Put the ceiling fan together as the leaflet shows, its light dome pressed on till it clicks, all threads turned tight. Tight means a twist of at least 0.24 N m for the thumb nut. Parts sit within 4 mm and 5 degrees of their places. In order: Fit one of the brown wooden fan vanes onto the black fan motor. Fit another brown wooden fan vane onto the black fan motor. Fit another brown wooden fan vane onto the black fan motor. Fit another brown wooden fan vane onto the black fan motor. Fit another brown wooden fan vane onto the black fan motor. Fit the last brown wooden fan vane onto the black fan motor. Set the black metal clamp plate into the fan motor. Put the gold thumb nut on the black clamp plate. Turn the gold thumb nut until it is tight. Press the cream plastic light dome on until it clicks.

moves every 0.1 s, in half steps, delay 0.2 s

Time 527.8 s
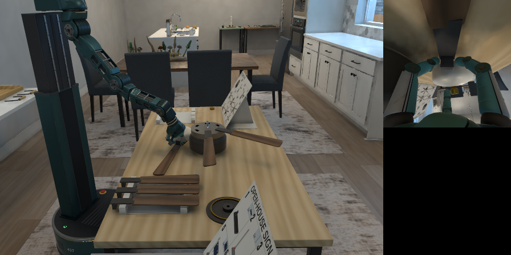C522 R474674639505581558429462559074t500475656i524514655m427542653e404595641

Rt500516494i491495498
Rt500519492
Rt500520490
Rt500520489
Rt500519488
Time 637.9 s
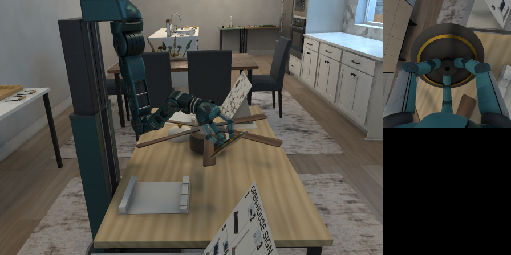C522 R525618508554571455427566516031t500477651i521512652m479512652e441626576

B485501451
R497500500t500519491i473485484m527486484 B484501444
Ri473485484m527486484 B482501438
R497500500500502500500m527486484 B480501432
Rm527486484 B478501427
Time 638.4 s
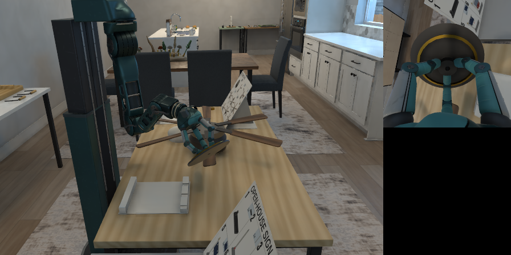C522 R507618494548571448430566526031t500477651i521512652m479512652e432626572

Ri473485483m527486484 B478502422
Ri473485483m527486484 B477502419
R498500501i473485483m527486484 B476502416
Rm527486484 B475502416
Rm527486484 B475502414
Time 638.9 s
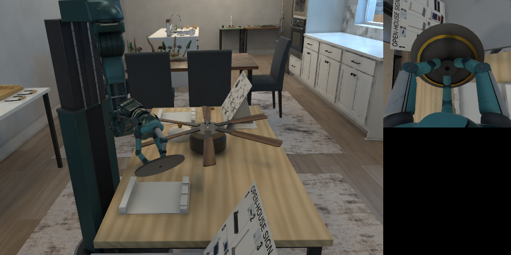C522 R464618472530571436441566546031t500477652i521512652m479512652e417626569

Ri472485483m527486484 B475502415
Ri472485483m527486484 B476502416
Ri472485483m527486484 B476502419
R501500502i472485483m527486484 B477502422
Ri472485483m527486484 B478502426
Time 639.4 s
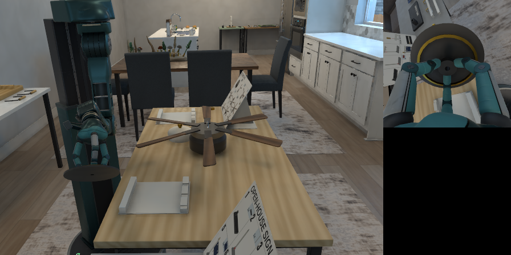C522 R414618464509571430458566562031t500477652i521512652m479512652e399626571

Ri472485483m527486484 B480502430
Ri472485483m527486484 B481502435
Ri472485483m527487484 B483501442
Ri472485483m528487484 B485501449
R503500500i472485483m527487484 B487501456
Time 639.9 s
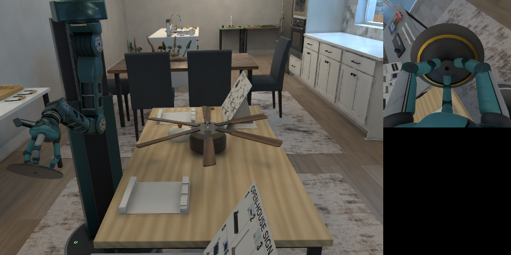C522 R374618469492571430474566570031t500477652i521512652m479512652e384626577

Ri472485483m527487484 B489501463
Ri472485483m528487484 B492501472
R503502500i472485483m528487484 B494501480
Ri472485483m528487484 B497501488
R503502500i472485483m528487484 B498501495
